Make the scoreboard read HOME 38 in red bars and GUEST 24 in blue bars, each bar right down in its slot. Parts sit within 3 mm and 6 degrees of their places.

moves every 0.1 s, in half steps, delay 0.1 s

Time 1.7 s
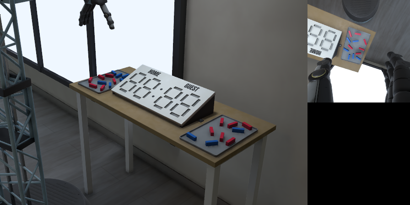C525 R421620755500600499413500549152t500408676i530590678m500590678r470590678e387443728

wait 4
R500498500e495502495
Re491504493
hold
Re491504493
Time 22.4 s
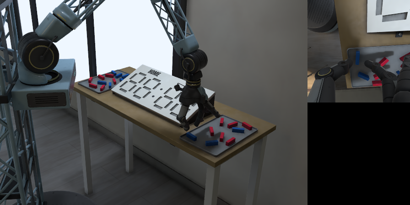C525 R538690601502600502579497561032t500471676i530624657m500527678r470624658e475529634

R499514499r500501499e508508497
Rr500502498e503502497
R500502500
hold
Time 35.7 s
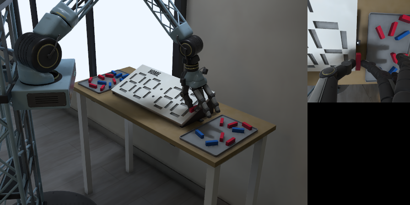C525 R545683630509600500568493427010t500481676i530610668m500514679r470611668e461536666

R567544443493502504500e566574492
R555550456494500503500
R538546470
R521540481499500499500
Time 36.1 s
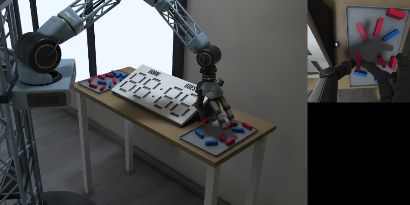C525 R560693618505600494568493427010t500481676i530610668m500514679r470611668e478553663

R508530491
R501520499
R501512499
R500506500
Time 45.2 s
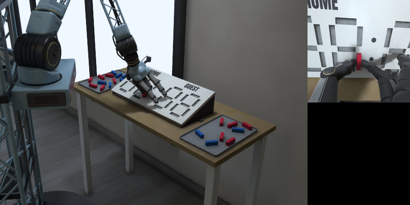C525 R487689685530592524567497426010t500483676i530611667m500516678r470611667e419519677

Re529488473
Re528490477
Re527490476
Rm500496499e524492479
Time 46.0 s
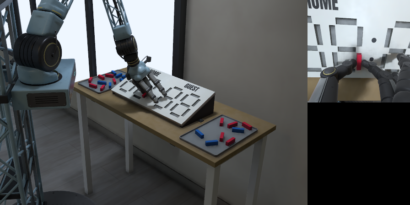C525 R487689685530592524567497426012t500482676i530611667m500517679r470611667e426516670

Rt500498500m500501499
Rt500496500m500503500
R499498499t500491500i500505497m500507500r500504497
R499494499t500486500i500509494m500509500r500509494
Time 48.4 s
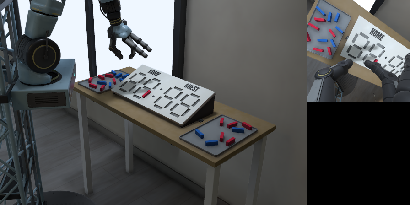C525 R458650715520597514594484471033t500471676i530624657m500527678r470625657e425496632

R450512605487466504500e540538570
R454528601489466503500
R454546595489464503500
R461564585490466504500
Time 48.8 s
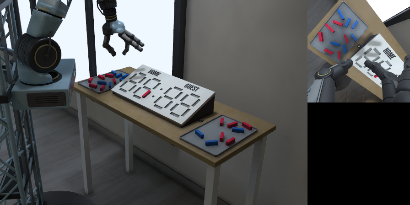C525 R448655736515598509599485496033t500471676i530624657m500527678r470625657e434505648

R467580574490466504500e548574589
R474592558490466504500e543578584
R478604545492466506500e542582580
R488604530493470504500e539578569
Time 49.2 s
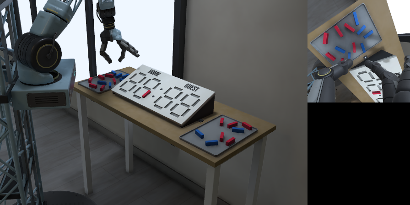C525 R442673749510599504597489522033t500471676i530624657m500527678r470625657e443522665

R495596517496478504500e529568556
R496578507499488501500e517552542
R499558501500494500500e507536530
R500538500e503520520
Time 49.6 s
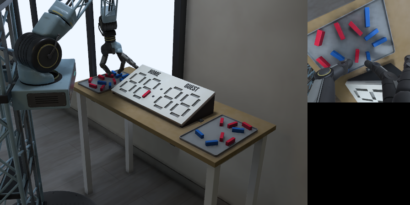C525 R441689751508600502594492532033t500471676i530624657m500527678r470625657e448532674

R501520499
R500510500
hold
hold
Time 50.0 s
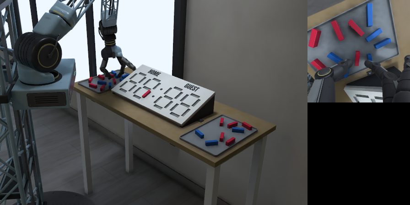C525 R441693751508600502594492533033t500471676i530624657m500527678r470625657e448535677

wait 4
R499498499
hold
hold
hold
R497512500500506500500t500503500m500496500
R494524497501510501500t500504500m500495500
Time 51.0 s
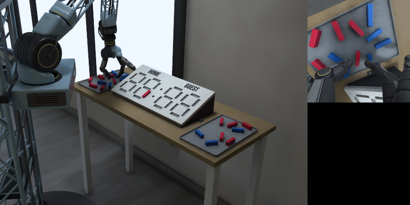C525 R441694751508600502595491531032t500471676i530624657m500526678r470625657e448535677

R494530497501508501500t500504500m500495500
R499522499500504500500t500504500m500495500
R500512500t500504500m500495500
Rt500504500m500495500
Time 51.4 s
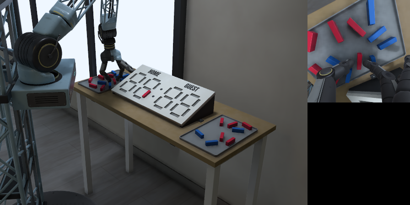C525 R440698751508600502596492528023t500475676i530624657m500521678r470625657e448537679

Rt500504500m500495500
Rt500504500m500494500
Rt500504500m500494500
R500498500t500504501m500494500
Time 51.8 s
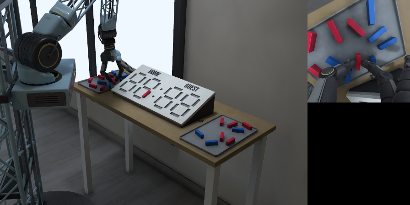C525 R440698751508600502596492528012t500480676i530624657m500515679r470625657e447538680

R500490500t500501500m500497499
R500476500t500502499i500495504m500495497r500497502
R500456497i500493506r500495504e494472477
R501438496501498499500t500505498i500493506m500493498r500494505e490460468
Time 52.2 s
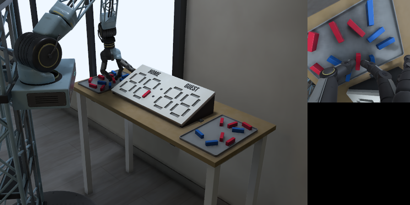C525 R440694751508600502596492528010t500480676i530621660m500513678r470622660e447535677

R501418493503490494500i500493506m500494499r500492506e481444456
R504404490504484490500i500494504r500492506e473432448
R508398483507480487500e467426440
R515402473506480486500r500496503e465428432
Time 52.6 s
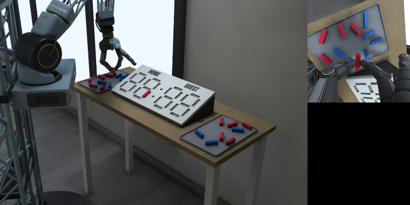C525 R441678750513599506593486535010t500480676i530614666m500513679r470614665e444526670

R528414457506480486500i500498501e468432427
R538432444506480486500e470438425
R547466429504480484500e474450438
R553502420504480484500e478464456
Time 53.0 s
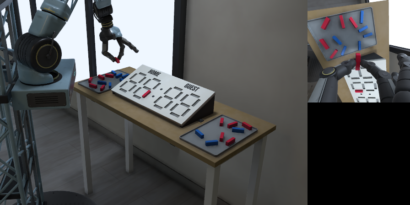C525 R448662739523596514583474548010t500480676i530611667m500513679r470611667e435509652

R554532425504480484500e480480480
R549544433503482486500e479492502
R538546447501484487500
R531540460500488489500
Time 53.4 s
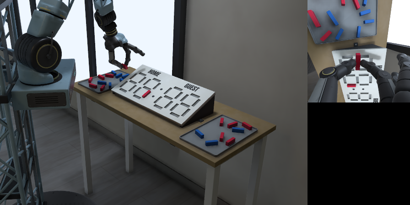C525 R459669725530593520573465558010t500480676i530611667m500513679r470611668e432506651

R527536467501490490500e479508530
R524536470501492490500e485510530
R522540474501494493500e506518525
R524542476501496496500e523522522
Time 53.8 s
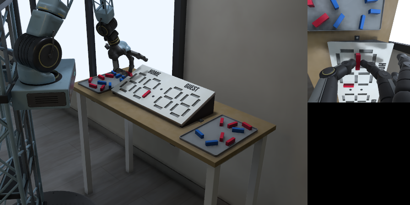C525 R463676720534592522568460562010t500480676i530611667m500513679r470611668e429507655

R524534484500498497500e521520518
R511522494
hold
R501502501
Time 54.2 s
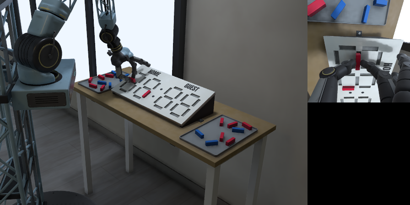C525 R467682717535591523566459563010t500480676i530611667m500513679r470611668e433512659

hold
R500500500
hold
hold
R503504500501500496500
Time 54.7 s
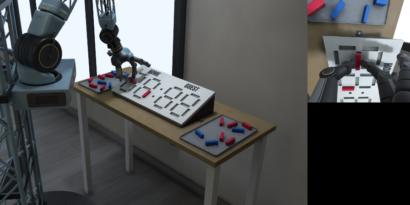C525 R467682717535591523566459563010t500480676i530611667m500513679r470611668e434512659

R506510503503498494500
R507512504
R504508504501500499500
R500504503
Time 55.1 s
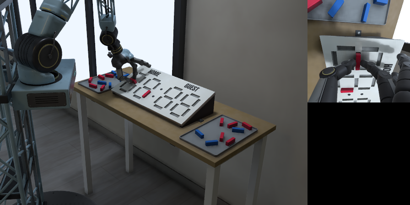C525 R468684718537590524565457563010t500480676i530611667m500513679r470611668e436514660

R500502503503498500500
R503504500509496506500
R506504497511494511500
R504504496
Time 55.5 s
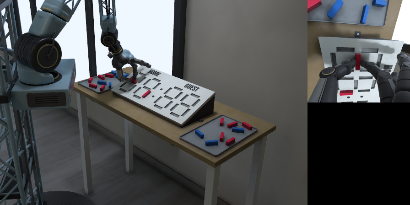C525 R468685718533590529565456562010t500481676i530611667m500514679r470611668e442515656

R501502499504498504500
Ri500499501m500493497r500499500
hold
hold
